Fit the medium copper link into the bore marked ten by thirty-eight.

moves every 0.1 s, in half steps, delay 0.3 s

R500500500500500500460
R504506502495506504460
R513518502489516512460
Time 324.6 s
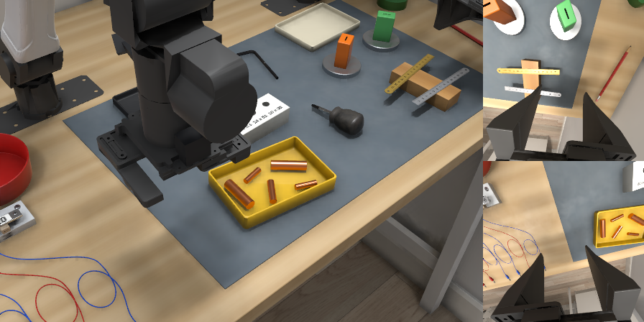C543 R479620369500600502575499566075 L591623465498600500576501565075

R522528507482528516500
R534536516477536519500
R542540522473542518500
R548536522469546516500
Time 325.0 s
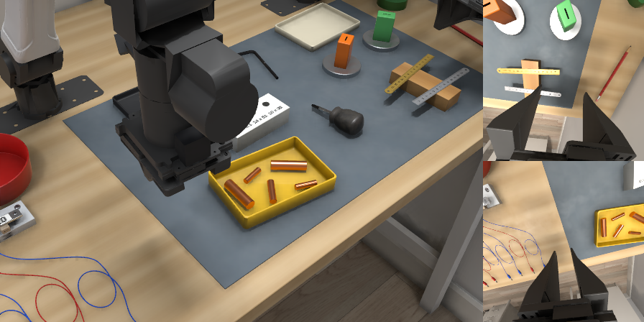C543 R480620369498600500577501564026 L591623465498600500576501565075

R551536520466550513500
R552536518464552510500
R552538518461552507500
R551540520460554502500
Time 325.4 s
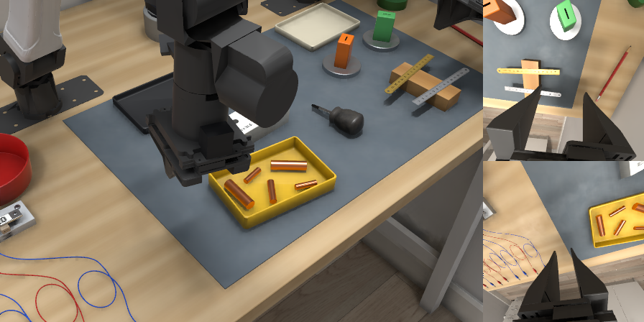C543 R486623373490599490584513552026 L591623465498600500576501565075

R551540520457552499500
R554538517456552495500
R555536516455550491500
R560534515456550488500
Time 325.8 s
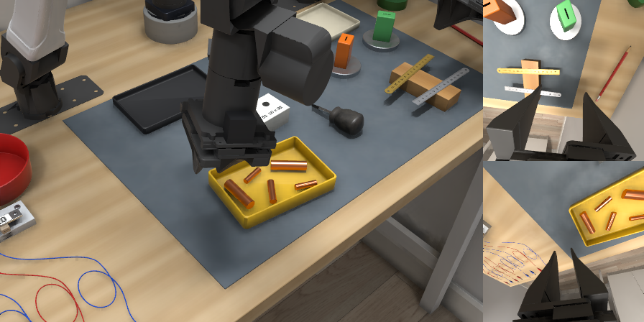C543 R495627378485596475593522529026 L591623465498600500576501565075

R558536516456548485500
R555538519458546481500
R551536520459544480500
R544534518463540479500
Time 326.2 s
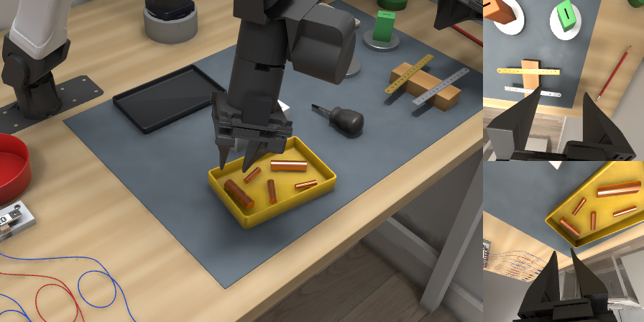C543 R502629382483591463597521509026 L591623465498600500576501565075

R539528514468534480500
R530526511473526484500
R519524507
R512524505485514495500
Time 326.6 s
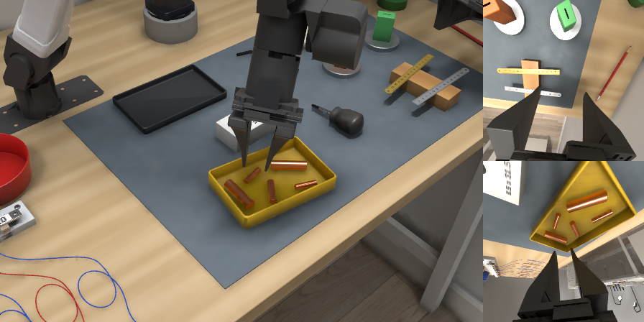C543 R509632387484586451599512490026 L591623465498600500576501565075

hold
hold
hold
hold
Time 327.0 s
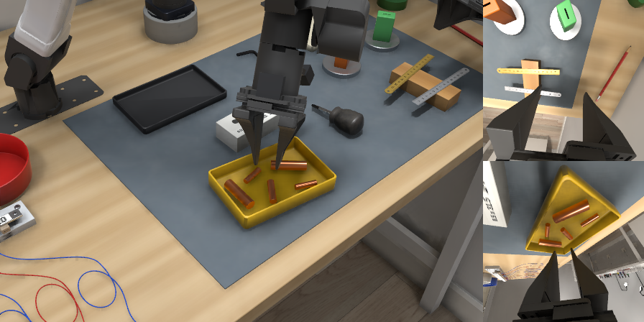C543 R513634388486582445598504481026 L591623465498600500576501565075

hold
hold
hold
hold
R507518486481502503500
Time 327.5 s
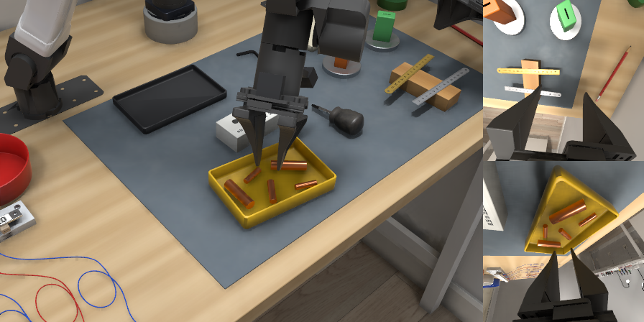C543 R513634388486582444598503479026 L591623465498600500576501565075

R515520474466502503500
R516534476456500506500
R513548484455498512500
R503556495462496514500
R497554500472496513500
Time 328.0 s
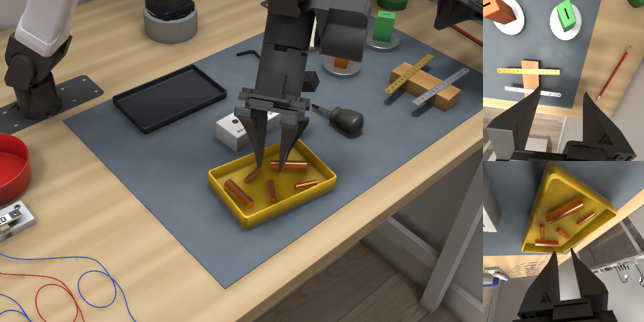C543 R514634387485576437598501479026 L591623465498600500576501565075

R493544501481496511500
R493534501487498509500
R496526501490498506500
R497524503492498506500
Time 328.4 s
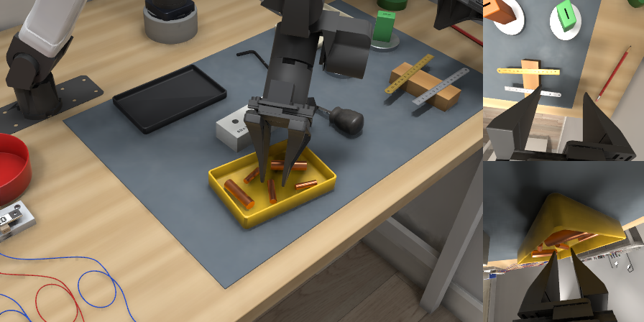C543 R515641387482567428598506481026 L591623465498600500576501565075

hold
hold
R496520501497500505474
hold
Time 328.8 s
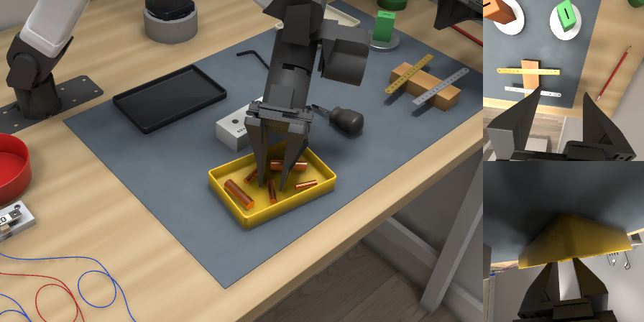C543 R514643388482564425598506482026 L591623465498600500576501565075

hold
hold
hold
hold
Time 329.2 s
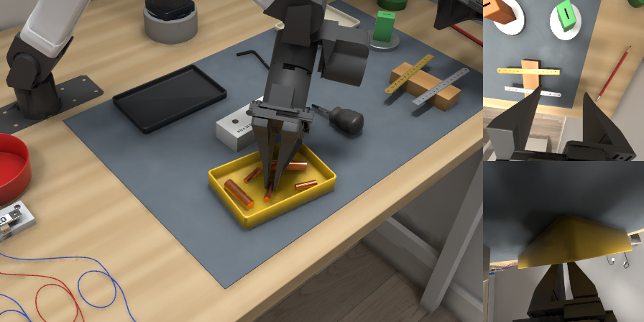C543 R514643387482563425598507482009 L591623465498600500576501565075

R496484511507502499500
R497452518513504494500
R497424524522510489500
R498402528528514481500
R503400537534516471500
R496416548541518471500
R484450561547518475500
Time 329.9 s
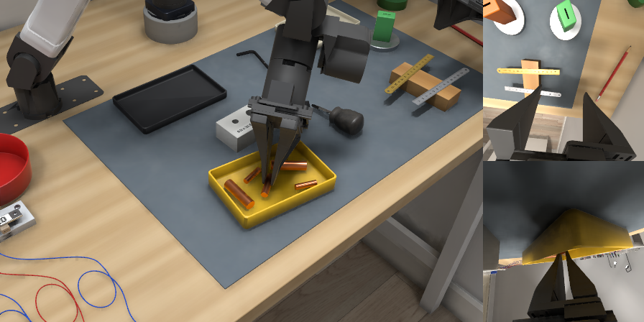C543 R514638389481568429598507480009 L591623465498600500576501565075

R481478574554518480500
R485488581557518480500
R492488583556518479500
R499484582555518475500
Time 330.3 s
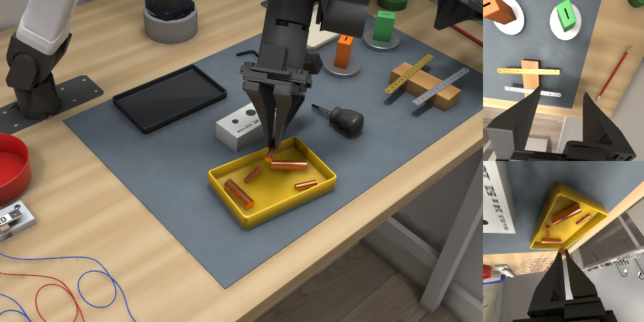C543 R514629394485579441597499475009 L591623465498600500576501565075

R508478580553518470500
R511474580555518469500
R512468579555518469500
R512466579555518469500
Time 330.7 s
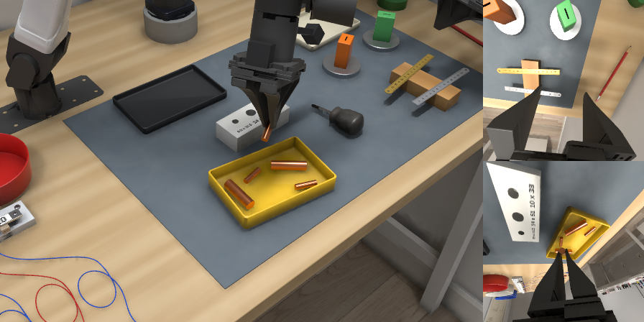C543 R513628405491593465595497468009 L591623465498600500576501565075

R512464579556516470500
R515466576555514469500
R517470572555512469500
R518476564553508470500
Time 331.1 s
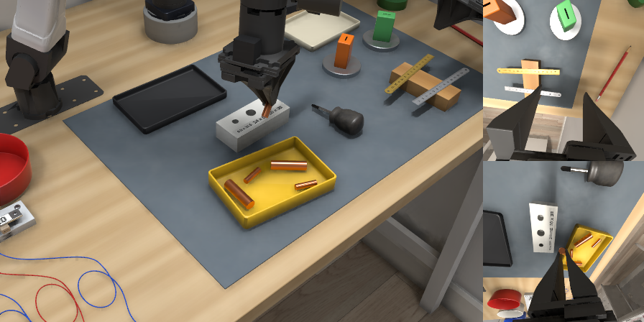C543 R514626414499599485592495461009 L591623465498600500576501565075

R515482558553504470500
R512492545549502471500
R507500533543500471500
R503504521535498473500
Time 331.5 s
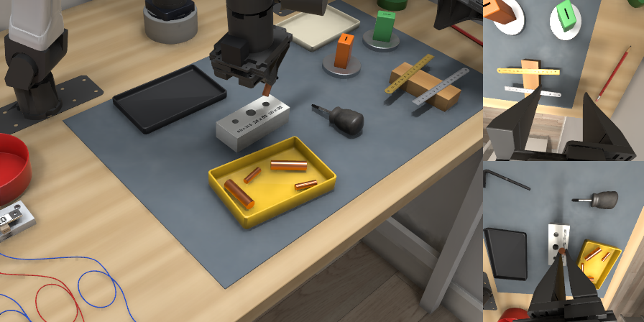C543 R514624423509599508589496456009 L591623465498600500576501565075

R502504514527498477500
R504500507
R505496506514498483500
R505490503508498485500
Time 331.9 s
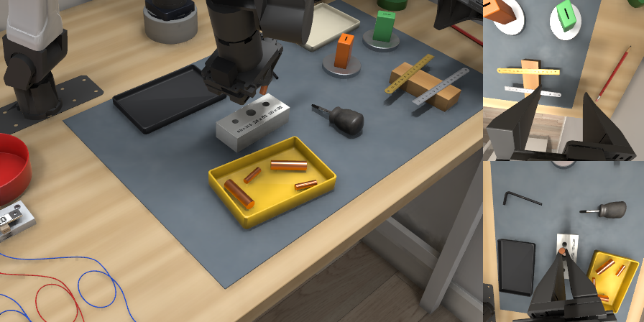C543 R513627427516595527588498453009 L591623465498600500576501565075

R507488502
hold
hold
hold
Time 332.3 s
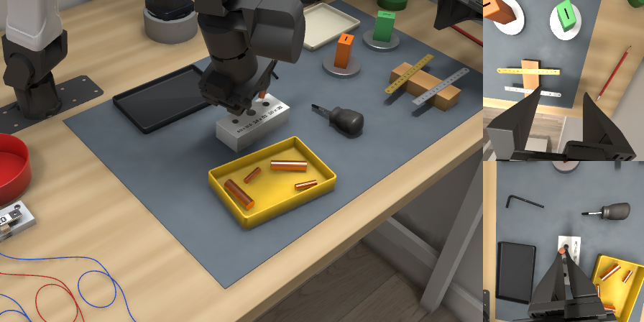C543 R513629428520592533588498453009 L591623465498600500576501565075

R501486502
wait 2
R503508503509500489500
R507526505518500487500
R505534506521500485500
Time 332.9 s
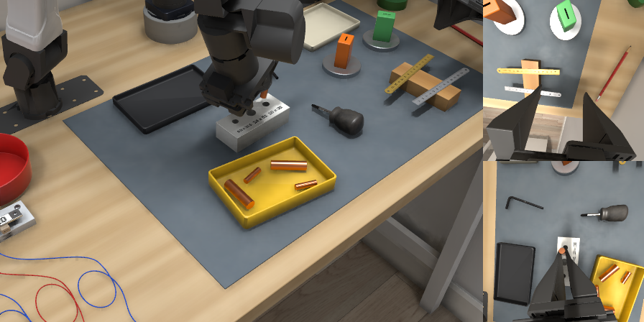C543 R513629428521592533588497453009 L591623465498600500576501565075

R507530505520500486500
R509524508518498484500
R508516509517498486500
R506512510517496486500
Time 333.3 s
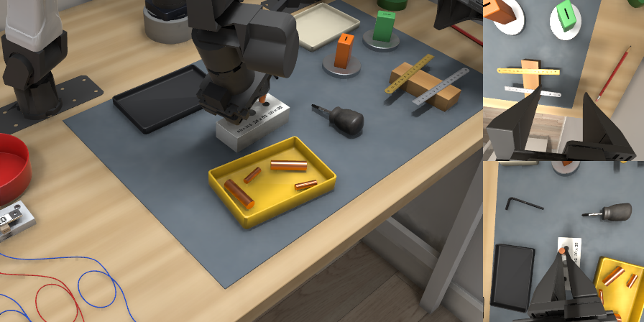C543 R513633428524589538587497451009 L591623465498600500576501565075

R503512510518496487500
R499512508521496487500
R495512507521498487500
R493512504522498489500
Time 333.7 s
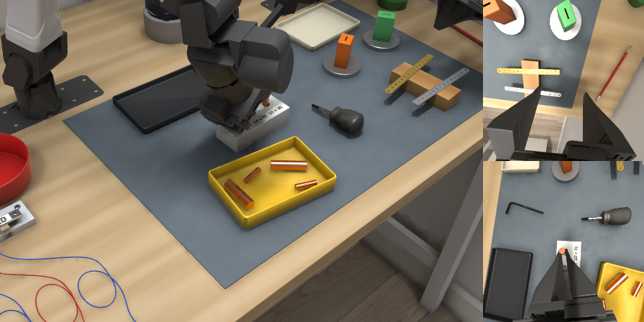C543 R514633429530585544587494452009 L591623465498600500576501565075

R494514502521498490500
R496518501
R497520500513498497500
R497520500
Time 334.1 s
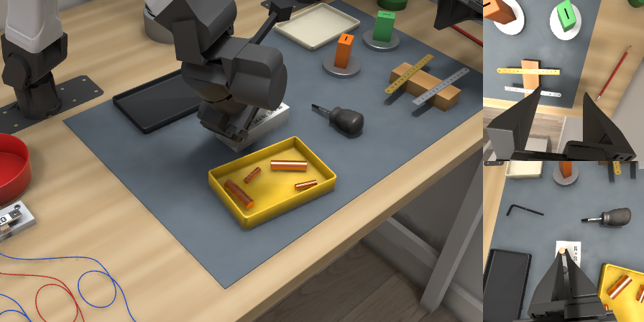C543 R514635429534580549587493451009 L591623465498600500576501565075

R497518503
R496518501
R494518502
hold
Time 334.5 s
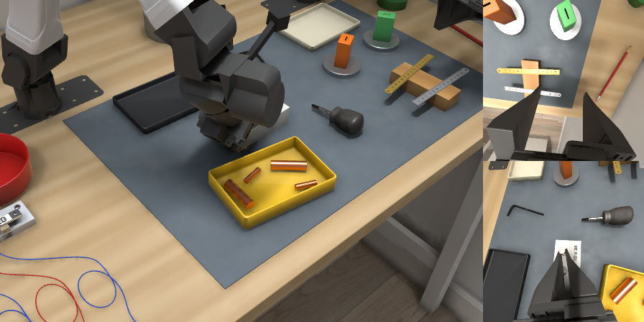C543 R514637428535578553587494451009 L591623465498600500576501565075

hold
R495520504498500504500
R497524505495502507500
R495528507496502508500
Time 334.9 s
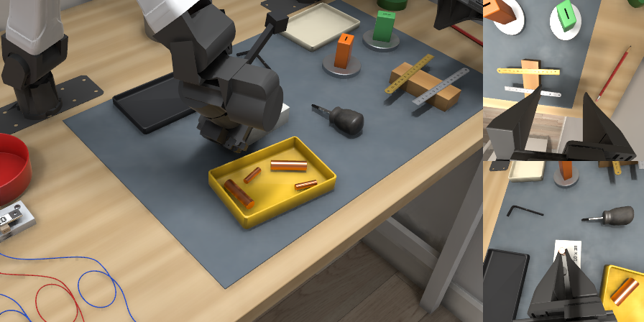C543 R514637428536576554587494451009 L591623465498600500576501565075

R494532505
R494534505496502508500
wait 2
R480552496489500518500
R467570489482500526500
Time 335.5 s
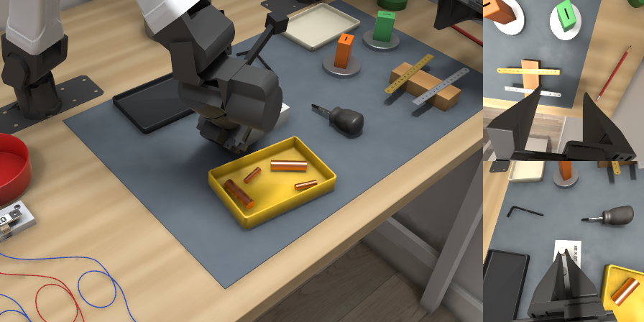C543 R514637429536576554587494450009 L591623465498600500576501565075

R453588482478502532500
R442602478473502539500
R438606477471502543500
R437610475
R437610475469500544500
hold
hold
R455578481478502532500
R473550486486502520500
R485522492492500509500
R497500497498500501500
R499496498499500498500
hold
hold
R497500500497498500511
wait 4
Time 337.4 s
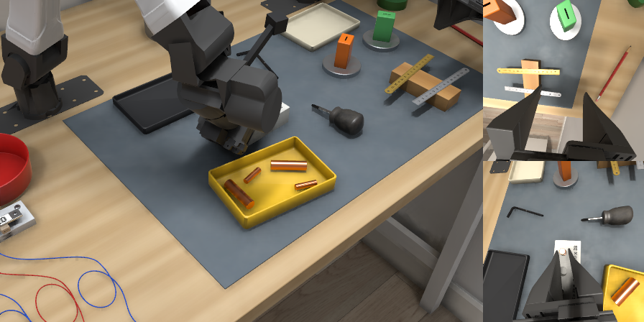C543 R514637429537576554586494450020 L591623465498600500576501565075

hold
R492486488491498502500
R486470478485498505500
R481448469479498510500
R479428460473498512500
R475414458472500513500
R468414462473500515500
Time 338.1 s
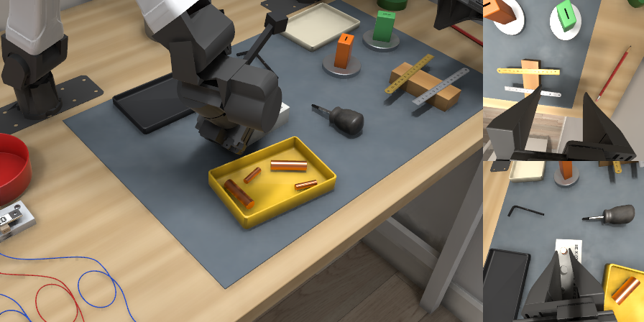C543 R513636428535577553587495451020 L591623465498600500576501565075

R463428469476500515500
R465444474480500514500
R472462482
R478478487
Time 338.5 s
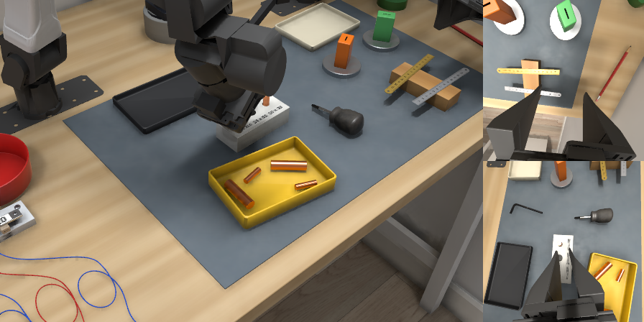C543 R512624422533584543587491451020 L591623465498600500576501565075

hold
hold
hold
hold
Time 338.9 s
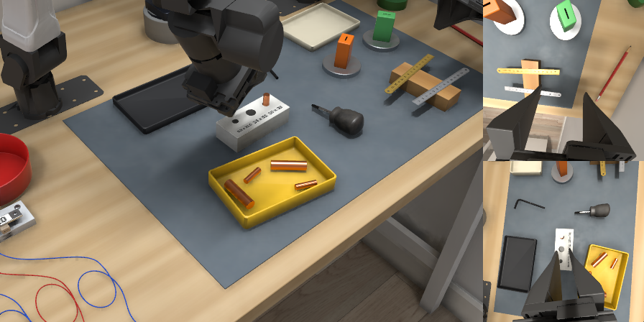C543 R509620420528588539587493451020 L591623465498600500576501565075

hold
hold
hold
hold
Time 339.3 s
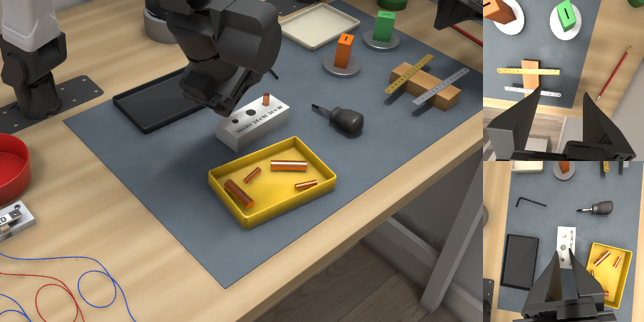C543 R508620421527588539587495452020 L591623465498600500576501565075

hold
hold
hold
hold
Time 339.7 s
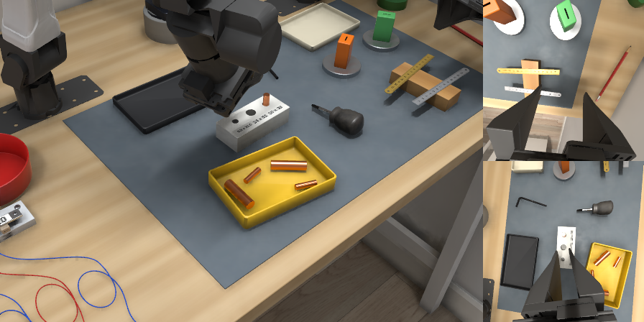C543 R508620421527588539587495452020 L591623465498600500576501565075

hold
hold
hold
hold
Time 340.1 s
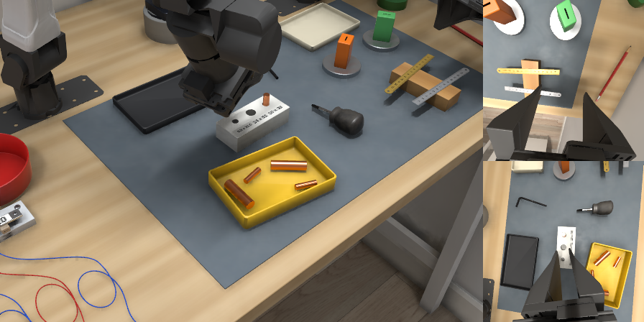C543 R508620421527588539587495452020 L591623465498600500576501565075

done
